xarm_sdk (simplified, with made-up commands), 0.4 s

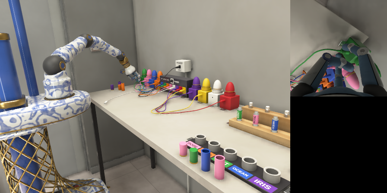R 699 308 41, 48 -1 -88, 88 0 48, 29, tips 0 28 102, 17 9 147, -17 9 147. Base. Camera -72 -1207 360, 47 84 -26, 86 -50 -7
arm.set_servo_cartesian([699.4, 308.0, 40.6, 151.4, 0.4, 89.6])
arm.set_gripper_position(171)
arm.move_thumb(0.0, 28.3, 101.9)
arm.move_index(16.9, 9.3, 146.7)
arm.move_middle(-16.9, 9.3, 146.7)
base.move(0.0, 0.0, 0.0)

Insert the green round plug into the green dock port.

arm.set_servo_cartesian([697.1, 308.6, 40.5, 151.4, 0.4, 89.6])
arm.set_gripper_position(168)
arm.move_thumb(0.0, 28.3, 103.0)
arm.move_index(16.8, 9.4, 146.1)
arm.move_middle(-17.0, 9.5, 146.6)
base.move(-0.1, 0.0, 0.0)
